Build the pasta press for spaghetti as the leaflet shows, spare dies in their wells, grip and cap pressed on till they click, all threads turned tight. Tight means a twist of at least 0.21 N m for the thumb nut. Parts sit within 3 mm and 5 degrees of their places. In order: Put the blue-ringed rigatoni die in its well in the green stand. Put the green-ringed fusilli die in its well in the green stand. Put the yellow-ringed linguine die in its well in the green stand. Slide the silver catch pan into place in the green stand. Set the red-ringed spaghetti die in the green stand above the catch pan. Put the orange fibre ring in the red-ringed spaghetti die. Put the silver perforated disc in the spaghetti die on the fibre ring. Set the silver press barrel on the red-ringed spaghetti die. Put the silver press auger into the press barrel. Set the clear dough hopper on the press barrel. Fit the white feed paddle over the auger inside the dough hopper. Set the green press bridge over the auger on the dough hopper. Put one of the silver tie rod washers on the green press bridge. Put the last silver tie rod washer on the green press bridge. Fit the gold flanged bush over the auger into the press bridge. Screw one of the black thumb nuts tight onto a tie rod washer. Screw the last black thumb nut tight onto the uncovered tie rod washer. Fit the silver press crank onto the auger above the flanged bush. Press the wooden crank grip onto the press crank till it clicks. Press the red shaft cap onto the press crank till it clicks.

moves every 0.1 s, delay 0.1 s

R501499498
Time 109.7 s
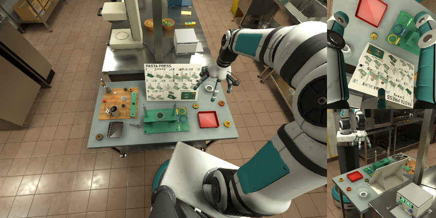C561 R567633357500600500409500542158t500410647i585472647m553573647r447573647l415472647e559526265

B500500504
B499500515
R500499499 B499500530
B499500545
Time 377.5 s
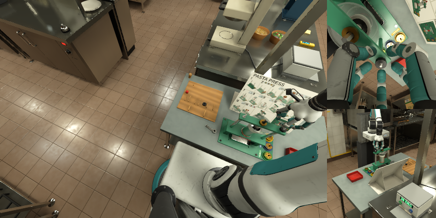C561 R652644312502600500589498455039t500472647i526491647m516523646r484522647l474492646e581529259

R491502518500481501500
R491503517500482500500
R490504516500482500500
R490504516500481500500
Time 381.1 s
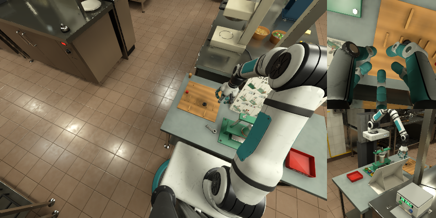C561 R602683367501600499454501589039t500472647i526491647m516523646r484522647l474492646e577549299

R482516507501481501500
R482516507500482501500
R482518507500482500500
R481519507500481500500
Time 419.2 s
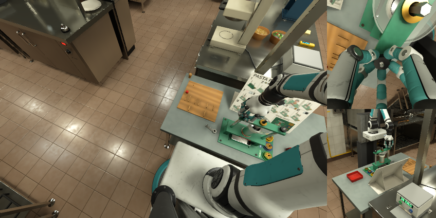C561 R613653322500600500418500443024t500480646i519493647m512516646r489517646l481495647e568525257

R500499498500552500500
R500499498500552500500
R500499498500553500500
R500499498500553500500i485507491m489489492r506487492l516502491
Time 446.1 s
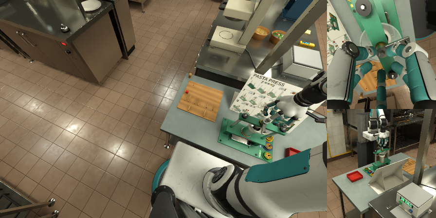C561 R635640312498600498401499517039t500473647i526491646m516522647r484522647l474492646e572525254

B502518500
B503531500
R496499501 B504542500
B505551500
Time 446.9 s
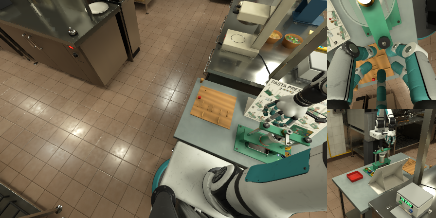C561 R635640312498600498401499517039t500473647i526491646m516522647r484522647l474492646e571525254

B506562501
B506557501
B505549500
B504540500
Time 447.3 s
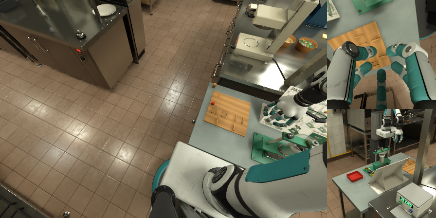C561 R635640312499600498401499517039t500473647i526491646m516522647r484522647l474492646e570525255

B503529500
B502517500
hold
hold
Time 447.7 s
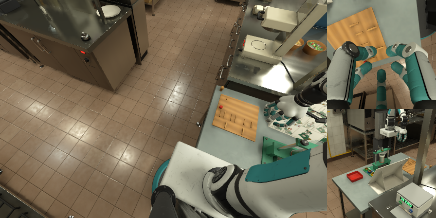C561 R636640312499600498401499517039t500473647i526491646m516522647r484522647l474492646e573525254

B500497500
B499492499
B499490499
hold
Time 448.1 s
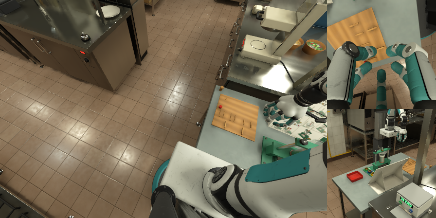C561 R635640312499600498401499517039t500473647i526491646m516522647r484522647l474492646e572525254

hold
hold
hold
hold
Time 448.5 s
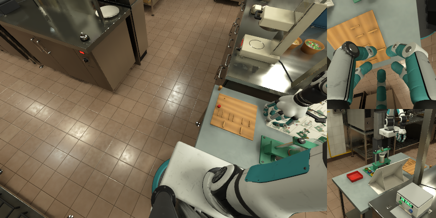C561 R635640312498600498401499517039t500473647i526491646m516522647r484522647l474492646e572525254

hold
hold
hold
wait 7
B500498500
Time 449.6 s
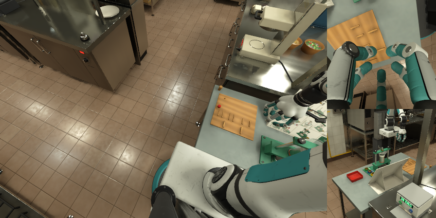C561 R635640312498600498401499517039t500473647i526491646m516522647r484522647l474492646e572525254

B500496500
B499495500
B499495500
R500498499t500498500i502500500m501501500r499502500l498499500 B500501500
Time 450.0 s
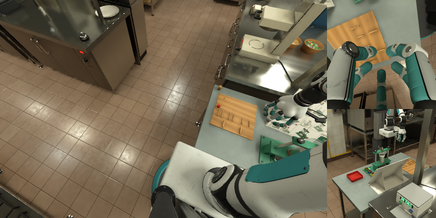C561 R635640312498600498401499517039t500473647i526491646m516522647r484522647l474492646e572525254

R499492504500501500500
R496487512500502500500
R495492524500504500500
R495502534500506500500
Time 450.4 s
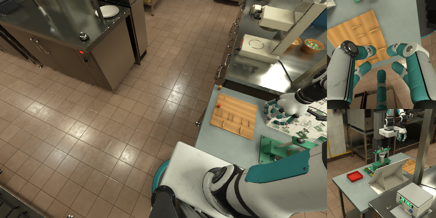C561 R635636316498600498402499519042t500471647i528491647m517523647r483524647l473491646e572525255

R494512543500507500500
R493517546501507499500
R493520546501508499500
R492521545501508500500
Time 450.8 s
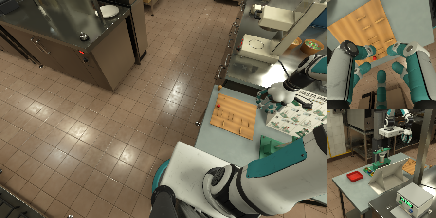C561 R632641332499600498404499527042t500471647i528491647m517523647r483524647l472491646e576529265

R493523544501507500500
R493523544501507500500
R493524543501508500500
R493525542501508499500
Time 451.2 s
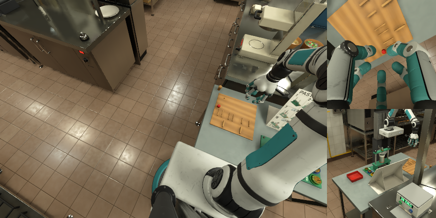C561 R629651352499600498407500538042t500471647i528491647m517523647r483524647l472491646e582537279

R493526542501507499500
R493527542502507500500
R494528541502507500500
R494528541501507499500
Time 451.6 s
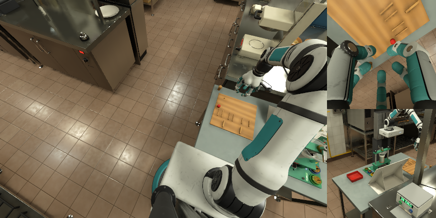C561 R626664373499600498413500549042t500471647i528491647m517523647r483524647l472491646e586551297

R494529541501507499500
R493529540501506500500
R494530539501506500500
R494531538502507500500
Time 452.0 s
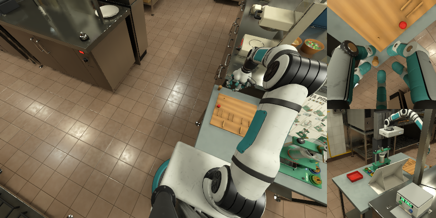C561 R624675388499600498418501557042t500471647i528491647m517523647r483524647l472491646e587564307

R495533537502507500500
R495534535501506499500
R496533530501505499500
R496530524501504500500
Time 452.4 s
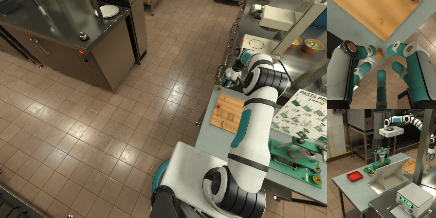C561 R622690405500600499424501565042t500471647i528491647m517523647r483524647l472491646e587586318

R498524515
R500518507501501500500
R500509502
hold
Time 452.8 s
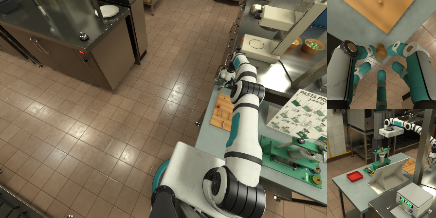C561 R621701413500600499426501567042t500471647i528491647m517523647r483524647l472491646e587606322

hold
hold
R502506498
R503513498
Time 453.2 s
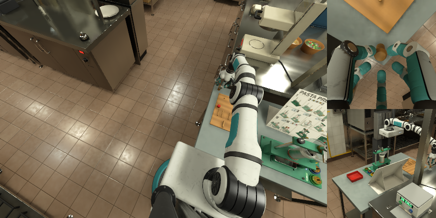C561 R621702413500600500426500568042t500471647i528491647m517523647r483524647l472491646e587608322

R502515498
R501511498
hold
hold
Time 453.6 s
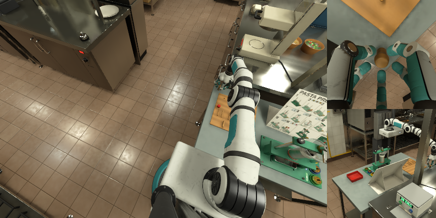C561 R621708413500600499426500568042t500471647i528491647m517523647r483524647l472491646e587614322

R500499498
hold
hold
hold
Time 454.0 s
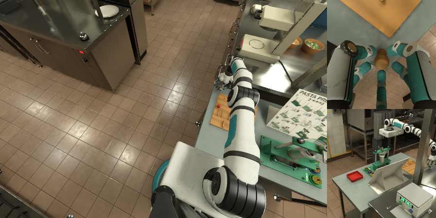C561 R621708413500600500426500568042t500471647i528491647m517523647r483524647l472491646e587614322

Rt500504500i497501500m498497500r502496500l503501500
Rt500505500i495501500m497495500r503495500l505501500
Rt500505500r503495500
Rt500505500i495502500m496495500r504495500l505501500
Rt500505500i495502500m496495500r504495500l505502500
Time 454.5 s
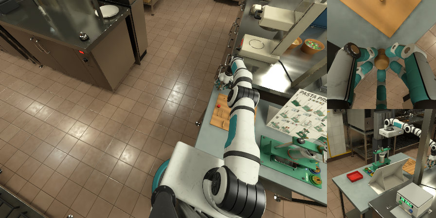C561 R621708413500600500426500568032t500476647i524492647m514519647r486519647l476492647e587614322

Rt500505500i495502500m496495500r504495500l505502500
Rt500505500i495502500m496495499r504495499l505502500
Rt500500499i499500500m499499499r501499499l505502500
Rt500509495i488504493m492488492r508489492l512504493
Rt500518490i477508485m485479484r515479484l523507485
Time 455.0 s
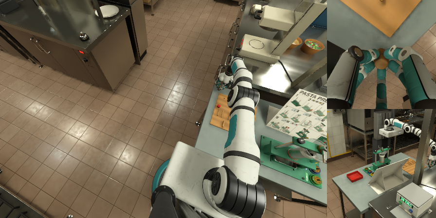C561 R621708413500600500426500568025t500479647i520493647m512516648r488516648l481494648e587614322

Rt500524486i469510477m479472476r520473477l530510477
Rm480473477r519474478
R500493498
R501484498
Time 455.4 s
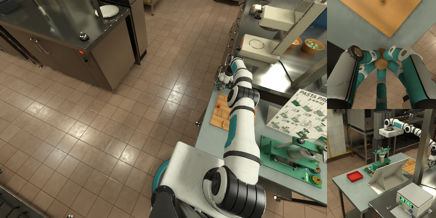C561 R621708413500600499426500568021t500481646i518494646m511515646r490514646l483494646e587613322

R503475493501501500500
R507471483
R512467473500502500500
R515467465499503500500
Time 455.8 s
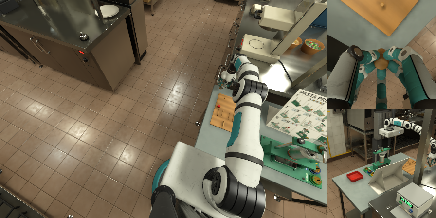C561 R623698408500600500427500568021t500481646i518494646m511515646r489514646l483494646e589593319

R517468461500503500500
R518469458500503500500
R519470457499503500500
R519472457499503500500
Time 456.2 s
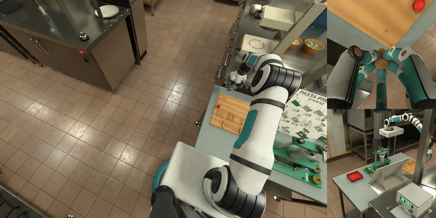C561 R630685392500600501430500572021t500481646i518494646m511515646r489514646l483494646e591570309

R520473457499503501500
R519474457499503501500
R519474456499503500500
R520475456499503500500
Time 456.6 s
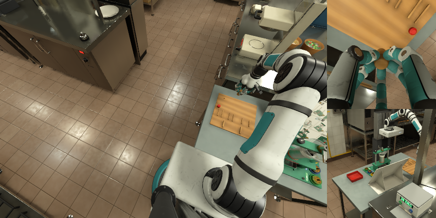C561 R637675376500600500433500574021t500481646i518494646m511515646r489514646l483494646e593559301

R520475456500503500500
R520476456500503500500
R520476455499503500500
R520476455499504500500
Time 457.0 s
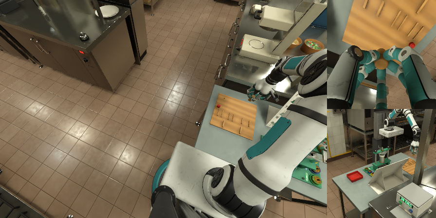C561 R645665357500600501437499577021t500481646i518494646m511515646r489514646l483494646e593547288

R520477455499504500500t500522486m481474478r518475479l529510478
R519477455499503500500
R519478455499503500500
R520478455500503500500
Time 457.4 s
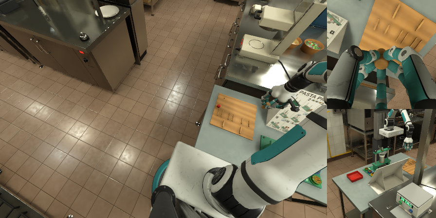C561 R653655338500600500441500581021t500481646i518494646m511515646r489514646l483494646e592539276

R520479455500503500500
R520479454499503500500
R520479454499504500500
R520479454499504500500
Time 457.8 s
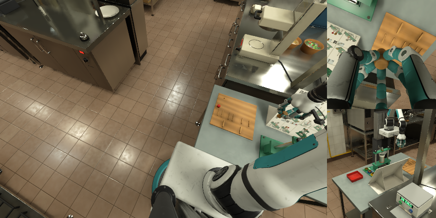C561 R662646319500600500444500583021t500481646i518494646m511515646r489514646l483494646e590534265

R520480454499503500500
R520481454500503500500
R520482454500503500500
R520483453499503500500
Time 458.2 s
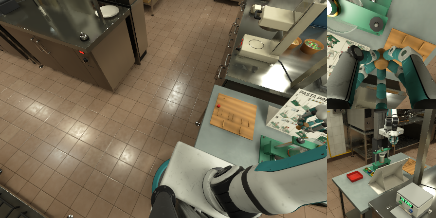C561 R671637297500600501449499586021t500481646i518494646m511515646r489514646l483494646e589530255

R521484453499504500500
R521485453499504500500
R519488454500503500500
R517492458500503500500
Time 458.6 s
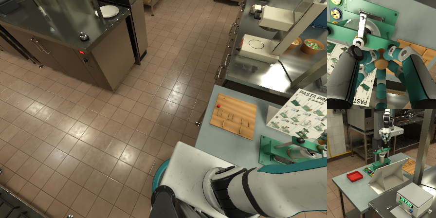C561 R679631279499600500454500589021t500481646i518494646m511515646r489514646l483494646e590530251

R514498466499503499500m482473478r519476480
R510504478
R505506488
R502505494
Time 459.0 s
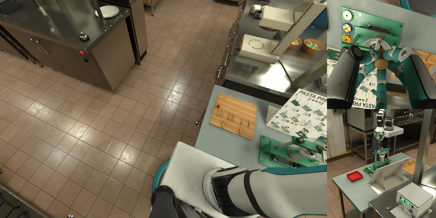C561 R685630265500600500457500590021t500481646i518494646m511515647r490515646l483494646e592531247

R500502497
hold
hold
hold
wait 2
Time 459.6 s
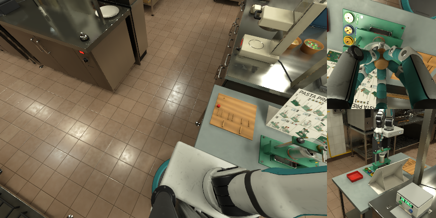C561 R686632263500600499457501590021t500481646i518494646m511515647r490515646l483494646e593531247

R498499501
hold
hold
hold
R500508501500501501500
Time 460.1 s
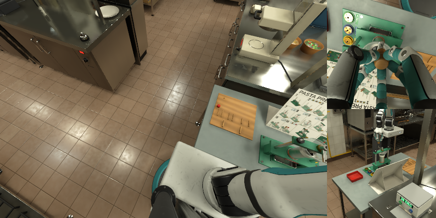C561 R686631264500600499457501590021t500481646i518494646m511515647r490515646l483494646e593531247

R501516502
R501516502499500501500
R500512500
R499509500
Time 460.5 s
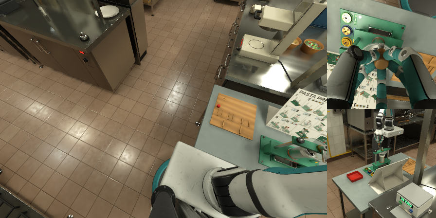C561 R686637264499600499457500591021t500481646i518494646m511515647r490515646l483494646e595532248

R499507499
Rm481474477r518476480l530510477
hold
hold
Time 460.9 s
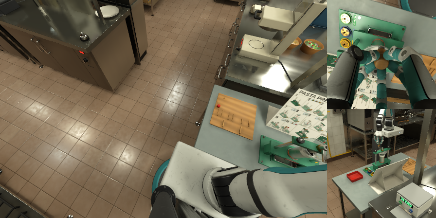C561 R686640264498600498457501590021t500481646i518494646m511515647r490515646l483494646e597533248

R499506501
R498511501
R498512501
R499509500
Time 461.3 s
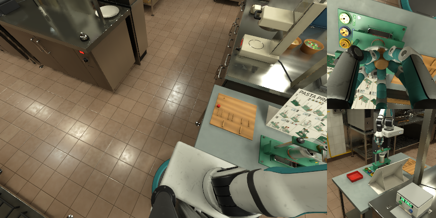C561 R686643265498600498457501590021t500481646i518494646m511515647r490515646l483494646e598534248

R499509500
R499511501
R499511501500500500500
Rm480474477r518474478l528509479
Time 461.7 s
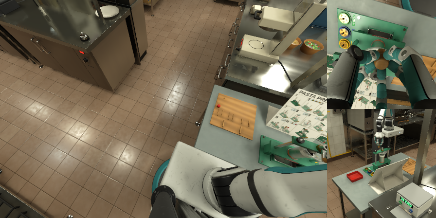C561 R687644265499600499457501590020t500481646i518494646m511514646r490514646l483494646e599534249

R500510501
hold
R500509501
R500507501
R500504501
R500500501
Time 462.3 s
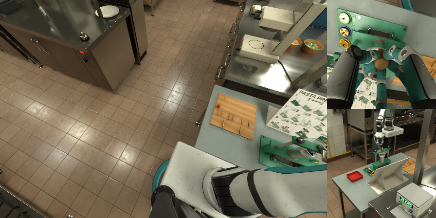C561 R687644265500600499457501590020t500481646i518493646m511514646r490514645l483494645e599534248

R499498501
R499495501
R499493500
R500494500
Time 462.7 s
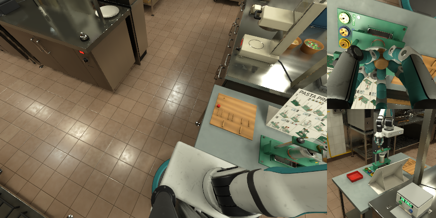C561 R686643265499600499457501590020t500481646i518494646m511514646r490514646l483494646e597534248

hold
hold
hold
R499502499t500512494i484505491m490486490r510486490l516505491
R499504499t500500499i499500500m500499500r500499500l501500500
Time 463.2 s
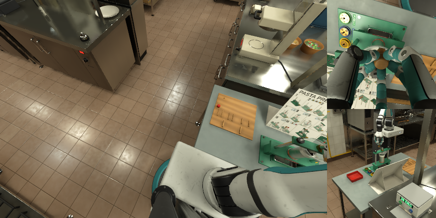C561 R686642265499600498457501590020t500481646i518494646m511514646r490514646l483494646e597534248

R499503500t500499500i501500500m500501500r500501500l499500500
hold
Rt500500499i500500499m500501499r500500499l500500499
R499499500i500500499r499501499l499500499
